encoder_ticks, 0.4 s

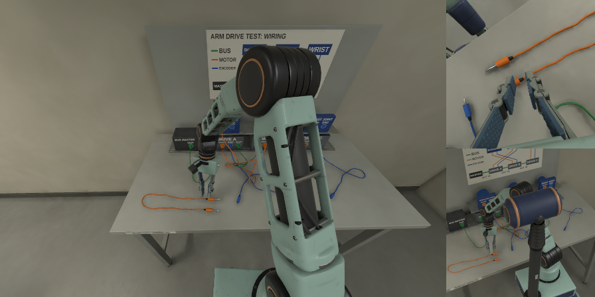R joints -17 33 12 108 5 51 -141, 377 230 61, -26 6 -96, 24 97 0, 22. Torso joints 321. Base. Camera 3 139 663, 74 3 -67, 4 -100 0
1851,2427,2184,3275,2104,2633,439,22,321,0,0,2048

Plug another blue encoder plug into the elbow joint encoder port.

1853,2425,2184,3277,2105,2633,438,22,321,0,-11,2048
